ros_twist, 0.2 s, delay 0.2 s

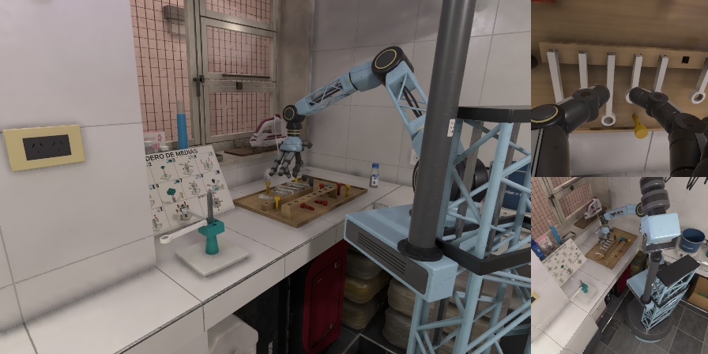R 777 113 123, -11 7 -99, -46 88 11, 23, tips 0 -24 176, 30 125 157, 0 22 178, -30 116 165. Base. Camera -502 727 503, 90 -34 -27, -35 -94 1

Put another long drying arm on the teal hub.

twist: {linear: {x: 0.003, y: 0.000, z: -0.005}, angular: {x: 0.00, y: 0.00, z: 0.00}}
gripper: {position: 0.023}
thumb: {thumb_x: 0.000, thumb_y: 0.000, thumb_z: 0.000}
index: {index_x: 0.000, index_y: 0.000, index_z: 0.000}
middle: {middle_x: 0.000, middle_y: 0.000, middle_z: 0.000}
ring: {ring_x: 0.000, ring_y: 0.008, ring_z: -0.003}
cmd_vel: {linear: {x: 0.000, y: 0.000}, angular: {z: 0.00}}
